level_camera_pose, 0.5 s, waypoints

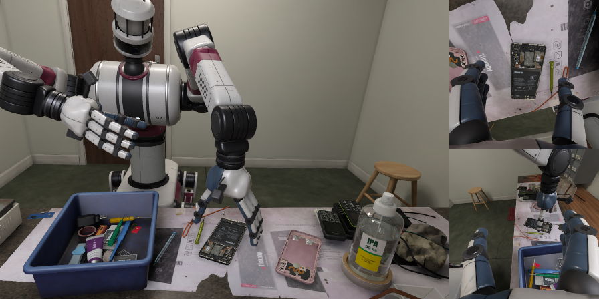R -190 193 592, 94 34 9, 10 0 -99, 126, tips 0 -75 145, 23 74 147, 0 74 147, -23 74 147. L 25 370 521, 0 100 0, -94 0 34, 125, tips 0 71 147, 23 -72 147, 0 -72 147, -23 -72 147. Camera 431, 2 35 94, 100 -6 0
R452548398594534509510500401126t500500500i500500500m500500500r500500500 L506593380500600500406500534125t500500500i500500500m500500500r500500500

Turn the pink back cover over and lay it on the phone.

L515592381500600500407500536108t500493498i500511500m500509500r500511500
